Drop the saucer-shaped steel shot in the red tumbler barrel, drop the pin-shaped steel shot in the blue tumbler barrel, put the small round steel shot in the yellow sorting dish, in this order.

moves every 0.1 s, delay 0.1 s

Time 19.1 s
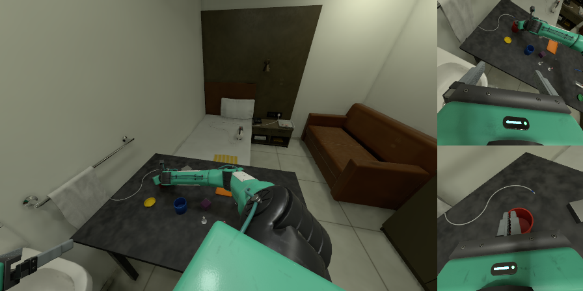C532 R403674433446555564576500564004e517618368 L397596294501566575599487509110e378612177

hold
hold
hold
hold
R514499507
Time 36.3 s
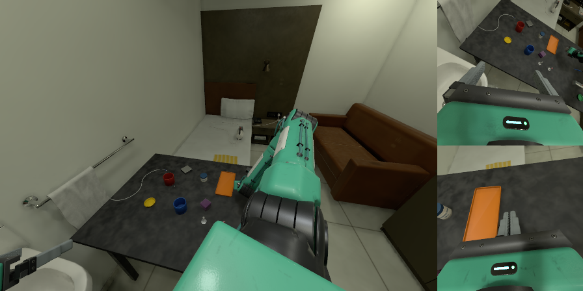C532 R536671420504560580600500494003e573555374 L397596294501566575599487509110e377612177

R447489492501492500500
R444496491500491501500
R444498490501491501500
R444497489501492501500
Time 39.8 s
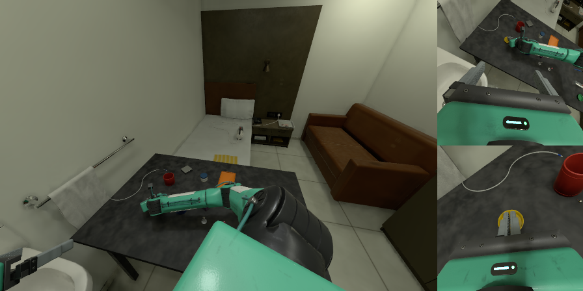C532 R397685398447557562576500565003e517631358 L397596294501566575599487509110e378612177

R499504500
R499504499
R499504499
R500504499
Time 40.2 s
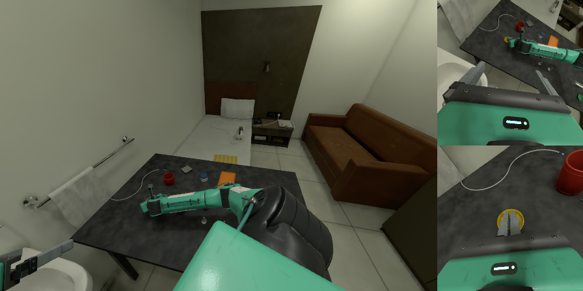C532 R397687398447557562576500565003e516632357 L397596294501566575599487509110e378612177

R501504499
R501504499
R501504499
R500503499
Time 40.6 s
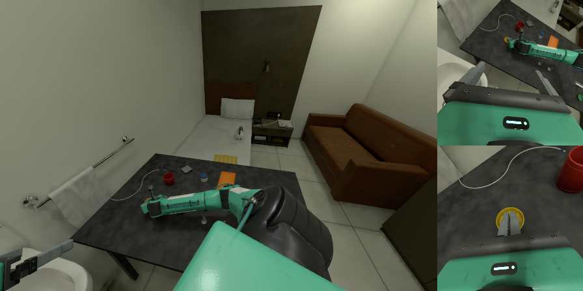C532 R397689398447557562576500565003e515632357 L397596294501566575599487509110e378612177

R500503499
R501499499
hold
hold
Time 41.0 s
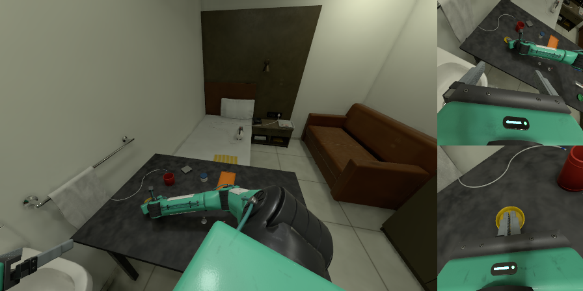C532 R396690398447557562576500565003e515633356 L397596294501566575599487509110e378612177

hold
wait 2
R501499499500500500509
hold
R500498500
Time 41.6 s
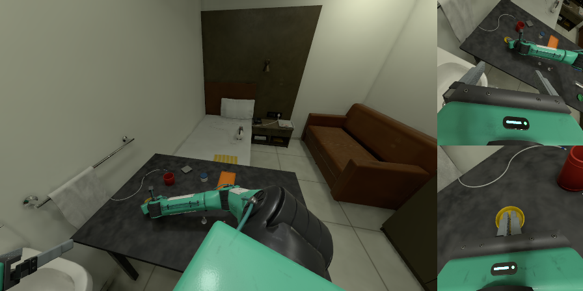C532 R397690398447557562576500565012e515633356 L397596294501566575599487509110e378612177

R500494500
R500488499
R501484499
R501483499
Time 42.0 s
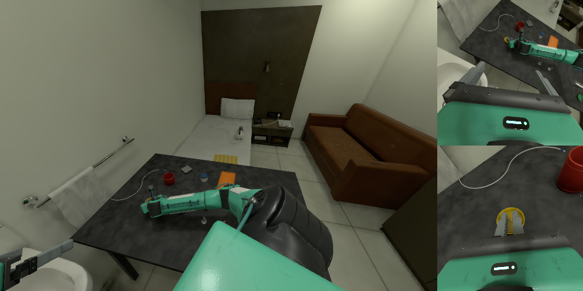C532 R397688398447557562576500565012e516632357 L397596294501566575599487509110e378612177

R500488499
hold
hold
hold
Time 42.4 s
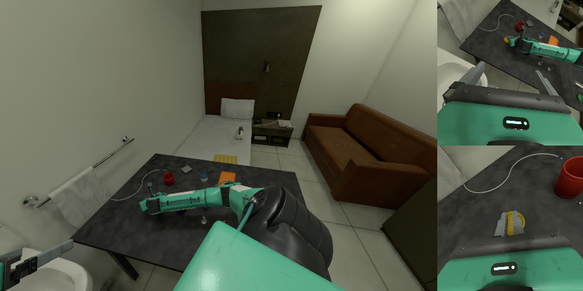C532 R396684398447557562576500565012e516630359 L397596294501566575599487509110e378612177

R502484498500500500540
R505469495500500500540
R511461488500500500540
R517462480500500500538
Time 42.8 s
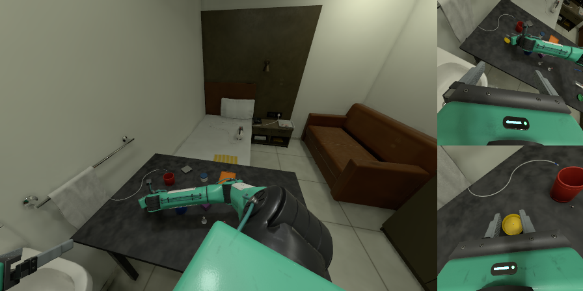C532 R399673395447557562576500565056e520627362 L397596294501566575599487509110e378612177

R523466474
R526472471
R522480474
R516488481
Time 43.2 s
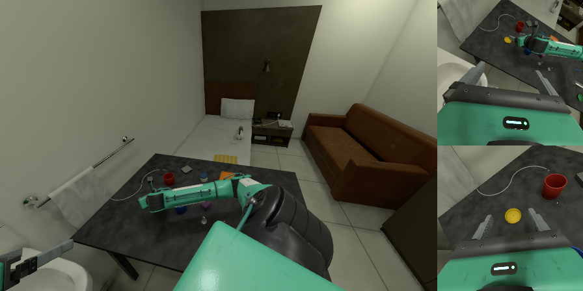C532 R408661384447557562576500565080e529624365 L397596294501566575599487509110e377612177

R508494490
hold
hold
R501499499
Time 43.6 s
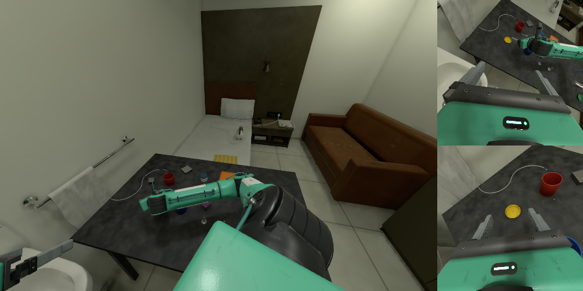C532 R410660382447557562576500565080e531624365 L397596294501566575599487509110e378612177

hold
hold
hold
hold
hold
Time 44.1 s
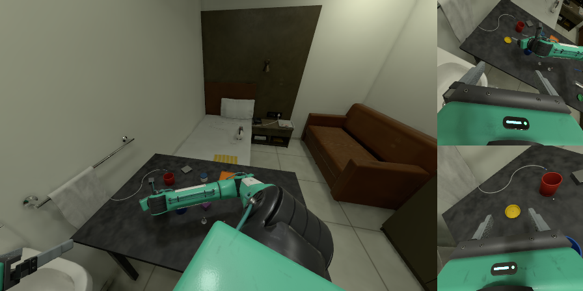C532 R410660382447558562576500565080e531623365 L397596294501566575599487509110e378612177

hold
hold
hold
hold
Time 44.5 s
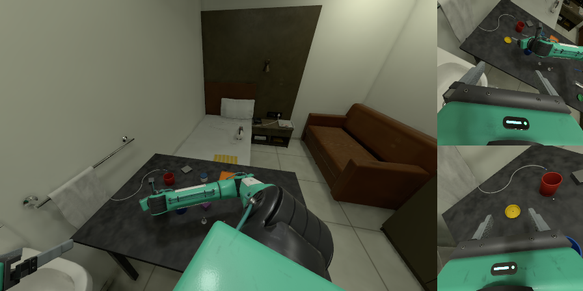C532 R410660382447558562576500565080e531623365 L397596294501566575599487509110e378612177

done
